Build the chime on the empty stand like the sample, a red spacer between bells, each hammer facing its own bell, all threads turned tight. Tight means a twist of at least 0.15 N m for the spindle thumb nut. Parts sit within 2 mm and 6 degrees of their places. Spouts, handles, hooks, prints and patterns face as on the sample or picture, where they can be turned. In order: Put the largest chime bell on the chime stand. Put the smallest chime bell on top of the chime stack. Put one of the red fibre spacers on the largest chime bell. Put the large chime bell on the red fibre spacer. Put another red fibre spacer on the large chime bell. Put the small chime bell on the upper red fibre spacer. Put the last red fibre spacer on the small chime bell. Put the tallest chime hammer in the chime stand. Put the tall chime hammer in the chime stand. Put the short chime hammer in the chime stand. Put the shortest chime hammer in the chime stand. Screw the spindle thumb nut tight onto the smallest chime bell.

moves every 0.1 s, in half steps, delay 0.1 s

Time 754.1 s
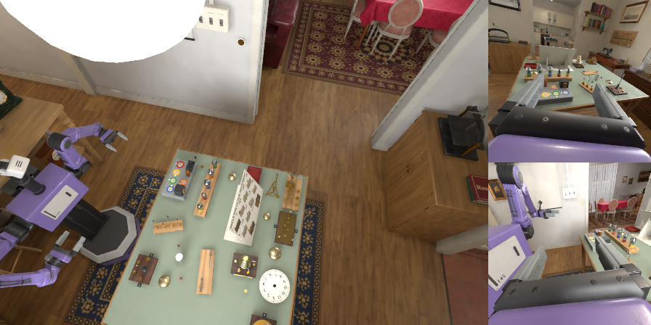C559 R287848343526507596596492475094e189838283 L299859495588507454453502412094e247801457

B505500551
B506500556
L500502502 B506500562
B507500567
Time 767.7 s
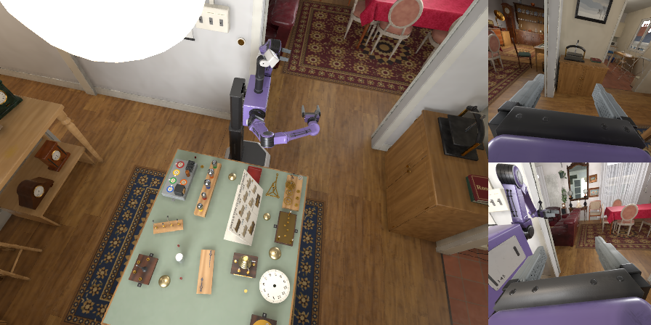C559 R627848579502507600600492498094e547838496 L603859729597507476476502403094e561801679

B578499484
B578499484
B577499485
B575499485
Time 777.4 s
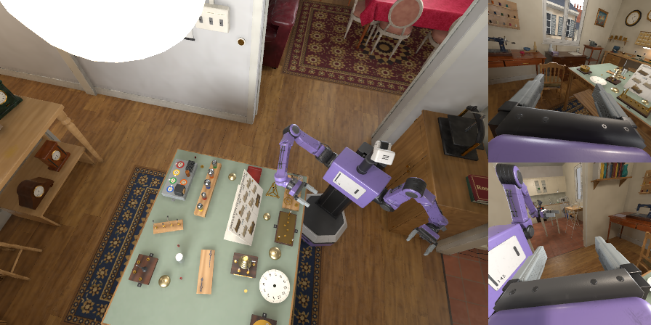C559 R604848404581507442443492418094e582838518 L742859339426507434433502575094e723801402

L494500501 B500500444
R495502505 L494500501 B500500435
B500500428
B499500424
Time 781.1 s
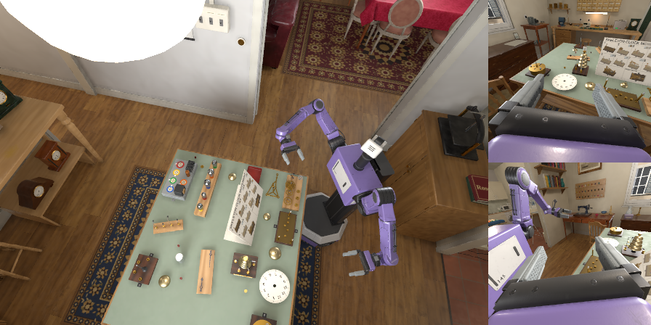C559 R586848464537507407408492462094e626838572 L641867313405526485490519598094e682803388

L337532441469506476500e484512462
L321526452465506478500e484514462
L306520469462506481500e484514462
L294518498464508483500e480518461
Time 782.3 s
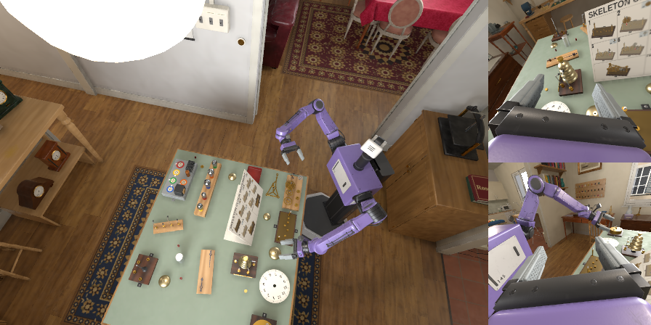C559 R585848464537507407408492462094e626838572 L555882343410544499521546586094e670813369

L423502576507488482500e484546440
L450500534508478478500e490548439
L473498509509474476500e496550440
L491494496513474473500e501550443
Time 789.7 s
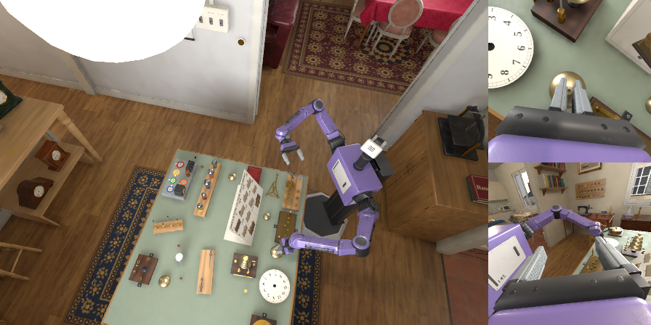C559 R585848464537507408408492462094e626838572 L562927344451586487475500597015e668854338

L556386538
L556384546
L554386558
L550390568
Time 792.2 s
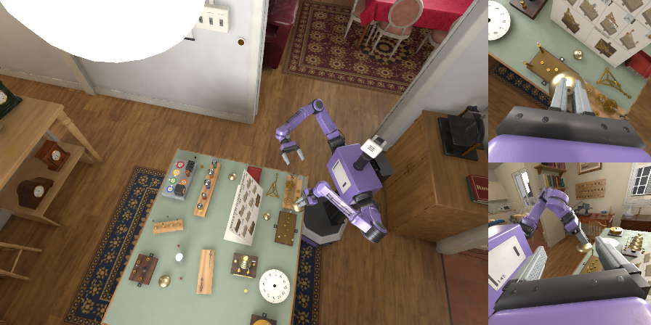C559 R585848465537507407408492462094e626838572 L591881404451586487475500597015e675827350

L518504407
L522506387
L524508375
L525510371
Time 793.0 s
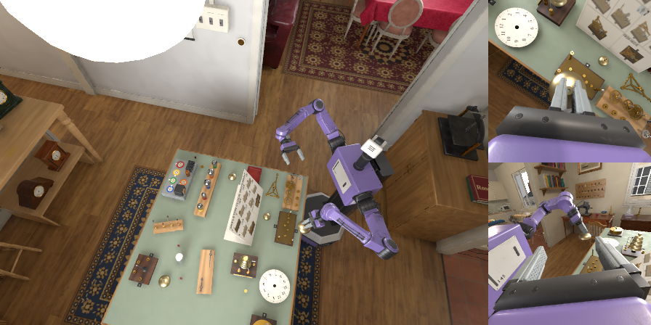C559 R586848464537507407408492462094e626838572 L598883368451586488475500597015e696850333

L515504422
L509500445
hold
L499500486
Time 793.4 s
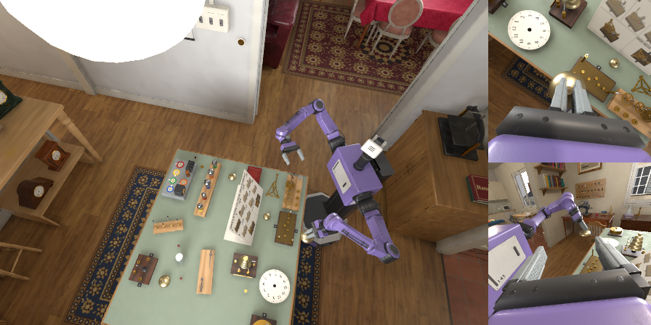C559 R586848464537507407408492462094e626838572 L601883357451586487475500597015e701857331

hold
hold
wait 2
R495500497500502500500
R488496490500504500500
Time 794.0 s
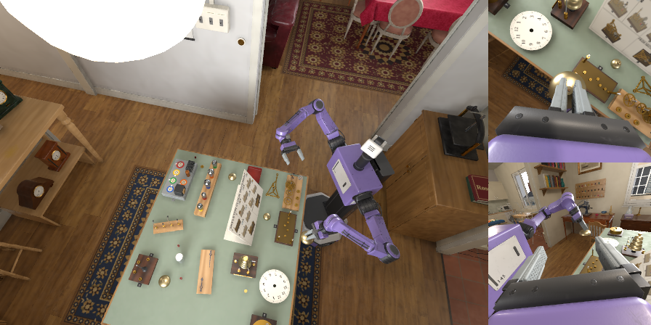C559 R586848464537507407408492462094e626838572 L601883357451586487475500597015e701858331

R476488480498510502500
R461480467496516503500
R448472455495524505500
R433464442495530505500
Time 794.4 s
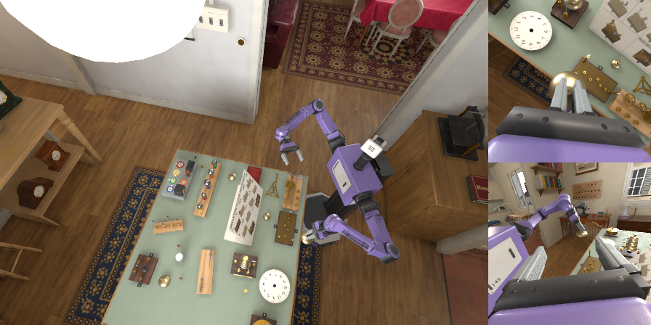C559 R583847462533506406406491466094e626837570 L601883357451586487475500597015e701858331

R419458432493536507500
R409452422493542507500e477474454
R399448412494548509500e473474446
R393446405494552509500
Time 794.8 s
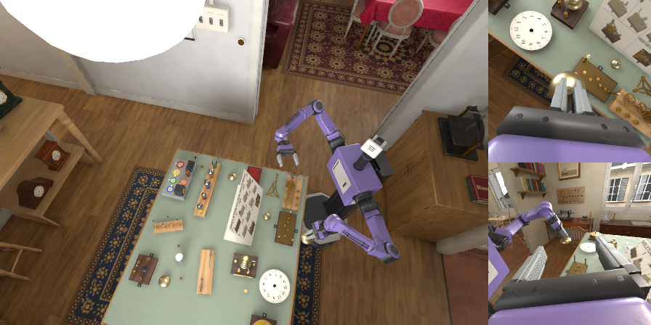C559 R570839450513504401402486486094e622832562 L601883357451586487475500597015e701858331

R388446400494556511500
R390448398496558509500
R391454395498562509500
R400464396501564504500
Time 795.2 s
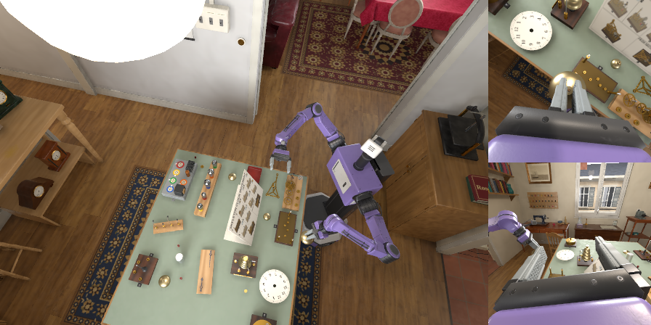C559 R553831435484501401403481515094e617827549 L601883357451586487475500597015e701858331

R408476398504564501500
R421490401509562496500
R436508405513560491500e472500391
R455526409517558484500e476506391
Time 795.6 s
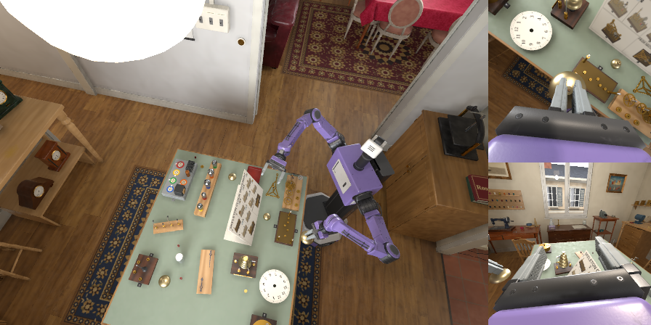C559 R539827418453504412413479546094e612825533 L601883357451586487475500597015e701858331

R477546413522556477500e478514390
R497566421527550470500e482518391
R509584435529546464500e485524395
R511596461530544457500e488530407
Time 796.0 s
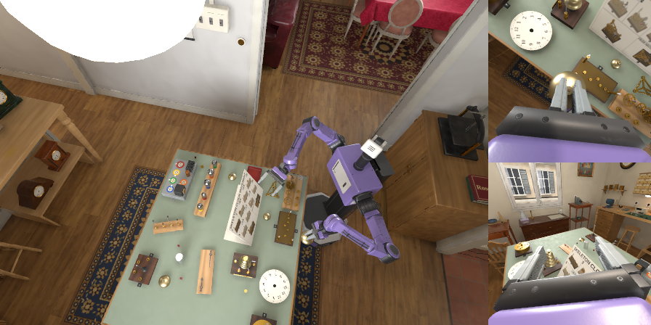C559 R535832406433517428426481565094e609827520 L601883357451586487475500597015e701858331

R506606489531540451500e486536421
R506610511532536447500e485540436
R513612522531530443500e485542446 L498500500
R525610526529524441500e488540451
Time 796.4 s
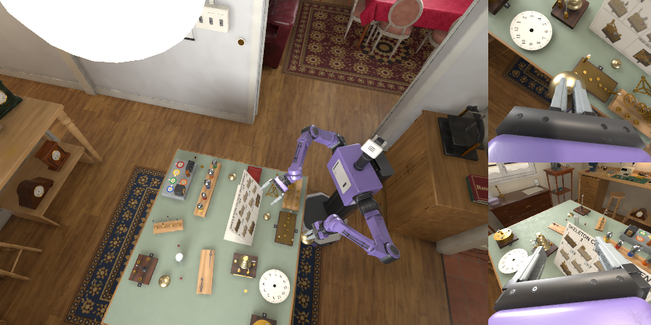C559 R536850402427549452440487579094e607834505 L601883357451586487475500597015e701858331

R539602523527518440500e491538457
R549592519524512444500e491536463
R552578514520508447500e493532467
R549566511517504454500e496526470
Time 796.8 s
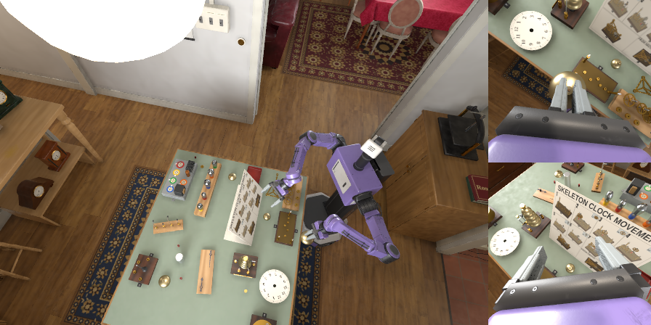C559 R542865406443575468444494583094e605840499 L601883356451586487475500597015e701858331

R542550508515502460500e499524476
R536538505510500469500
R525524503506500480500
hold
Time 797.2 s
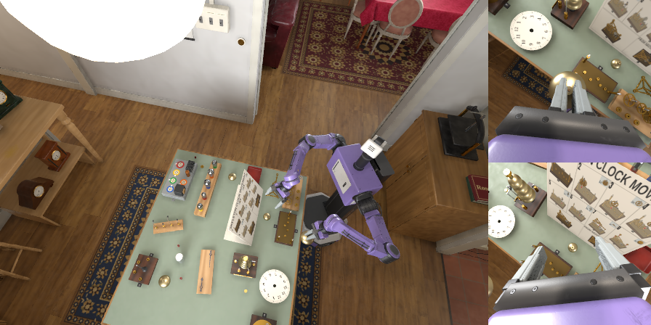C559 R549873407460588474445499583094e605843496 L601883356451586487475500597015e701858331

hold
hold
R498502500
hold
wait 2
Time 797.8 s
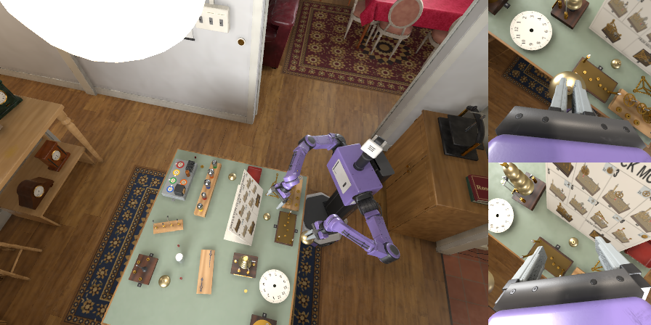C559 R550874407462589475445500583094e605843496 L601883356451586487475500597015e701858331

hold
R496502501
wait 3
R496510499
R493522497
R491546494
R489572494
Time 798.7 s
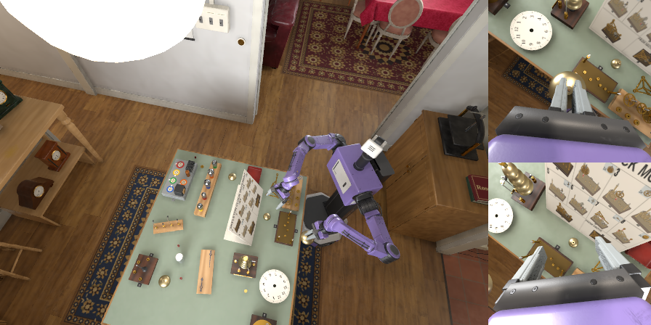C559 R550877407462589475445500583094e604844496 L601883357451586487475500597015e701858331

R488600492
R489620494500500498500
R489630494
R489636494500500498460
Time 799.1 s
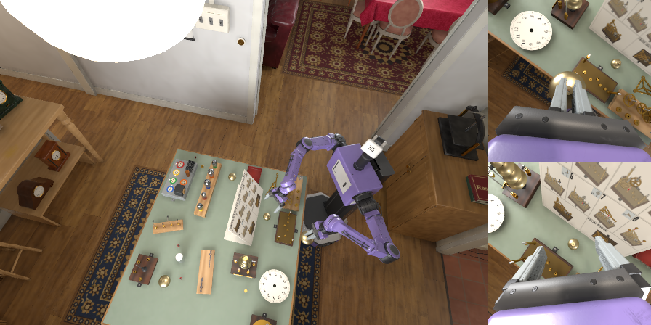C559 R548894406463589475445500583094e601852497 L601883356451586487475500597015e701858331

R491636494500500500460
R491634494500500500460
R493622493500498500484
R493606495
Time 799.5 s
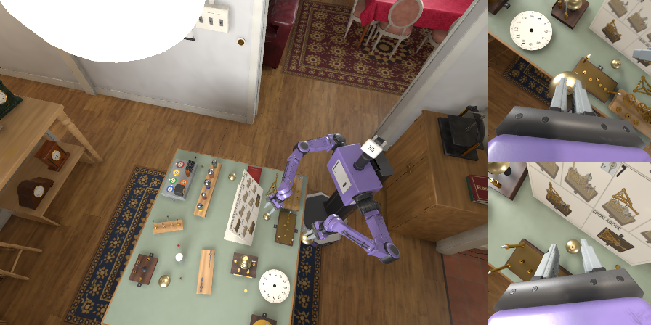C559 R547915405463589475445500583038e598862496 L601883356451586487475500597015e701858331

R495586497
R496566499
R496548499
R496532499
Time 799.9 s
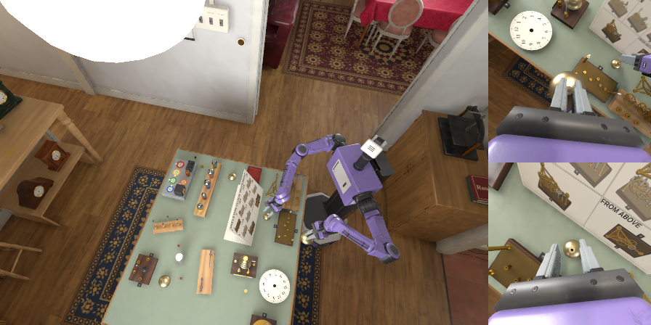C559 R546927404463589475444500583038e598868495 L601883356451586487475500597015e701858331

R498518500
hold
hold
hold
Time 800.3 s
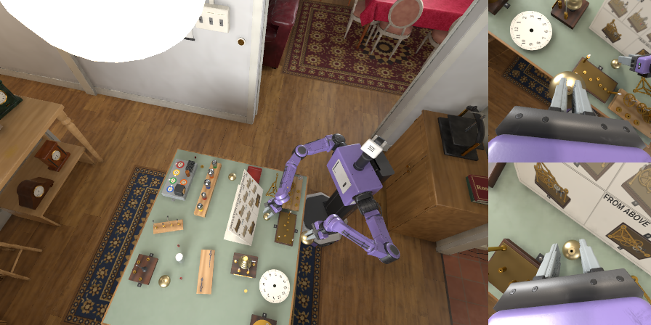C559 R546929404463589475444500583038e598869495 L601883356451586487475500597015e701858331

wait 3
R498512500
R498524500
R498538500
R498544498
R498538500
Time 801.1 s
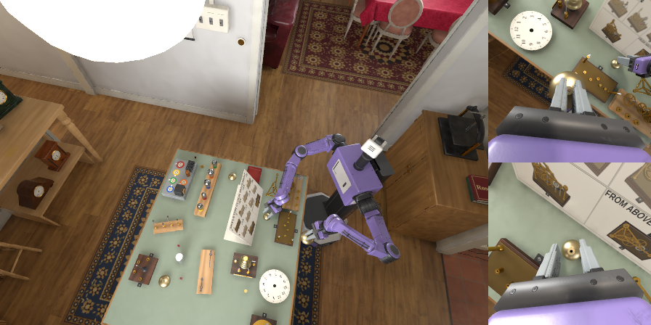C559 R546933404463589475444500583038e598872495 L601883357451586487475500597015e701858331

R500528500
R498516500
hold
hold
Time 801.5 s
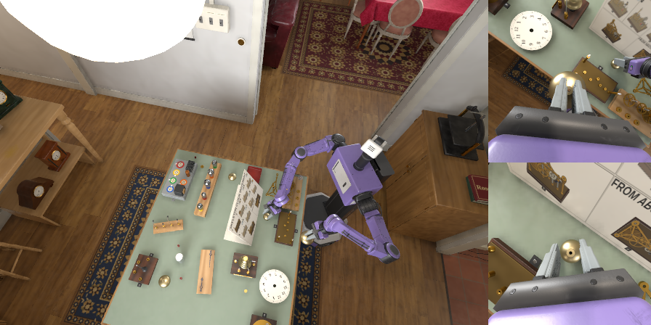C559 R546937404463589475444500583038e598874494 L601883356451586487475500597015e701858331

R498502500500500500462
hold
hold
hold
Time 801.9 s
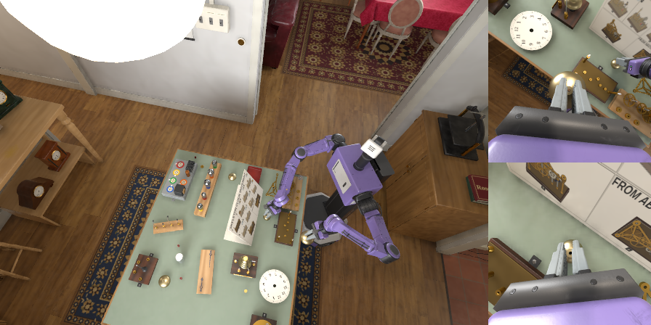C559 R546937404463589475444500583015e598874494 L601883356451586487475500597015e701858331

hold
R500496500
R500488500
R501476506
R505466515
R513456532
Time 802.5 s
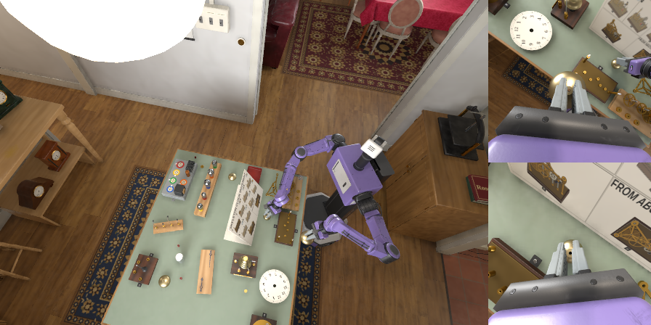C559 R546936404463589475444500583015e598873495 L601883356451586487475500597015e701858331

R522446549
R530432567
R536420580
R540410588
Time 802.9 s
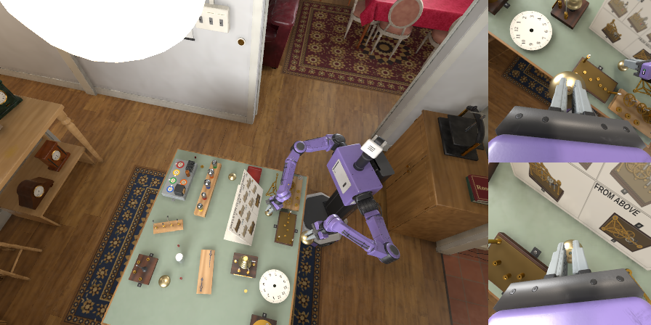C559 R550926412462589475444500583015e595864508 L601883356451586487475500597015e701858331

R543404591
R545402593
R545402593
R545402593
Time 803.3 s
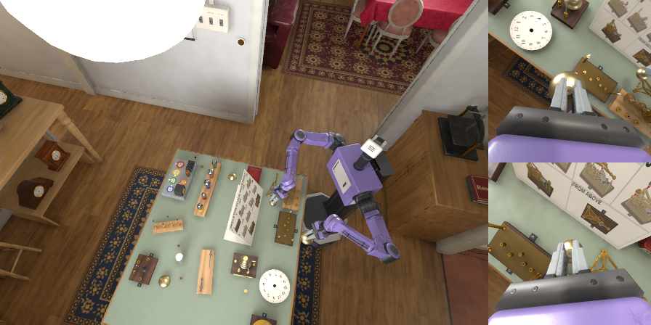C559 R557911426462589474444500583015e596854524 L601883356451586487475500597015e701858331

R543404593
R543406595
R546408597
R547414603
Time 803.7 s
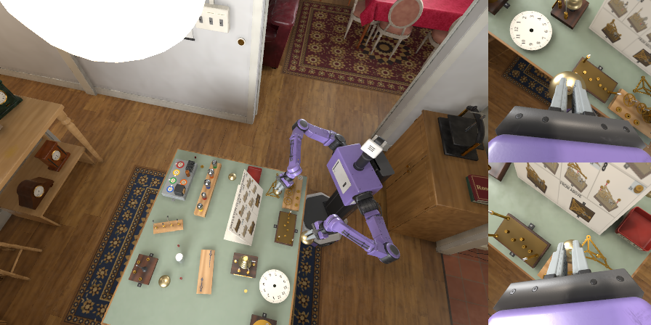C559 R564896441462589474444500583015e600847540 L601883356451586487475500597015e701858331

R549422604
R547438601
R543456591
R533474573
